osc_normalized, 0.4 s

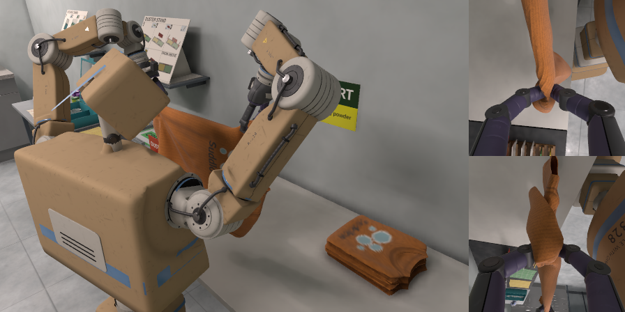R 310 -181 1223, -1 39 -92, -100 2 2, 3, tips 0 -10 144, 0 10 144. L 310 152 1223, 0 -34 -94, -99 15 -5, 1, tips 0 10 144, 0 -7 144. Base. Camera -428 -670 1579, 72 53 -44, 57 -82 -5

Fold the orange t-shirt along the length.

[0.004, 0.003, 0.002, 0.000, 0.000, 0.000, 1.00, 0.000, 0.000, 0.000, 0.000, 0.000, 0.000, 0.000, 0.000, 0.000, 0.000, 0.000, 0.000, 1.00, 0.000, 0.000, 0.000, 0.000, 0.000, 0.000, 0.000, 0.000, 0.000]
